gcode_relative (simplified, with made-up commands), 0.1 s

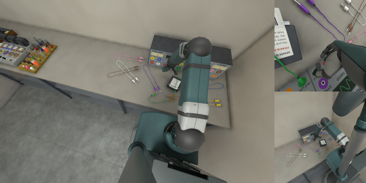R 655 45 954, 50 -53 -69, -1 79 -61, 14, tips 17 27 106, 17 67 108, 7 44 74. Base. Camera -2 189 1778, 40 11 -91, 26 -96 0

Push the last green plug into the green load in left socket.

G91 G1 X-20.2 Y8.7 Z3.6 A2.2 B-1.4 C-2.6 S13.8
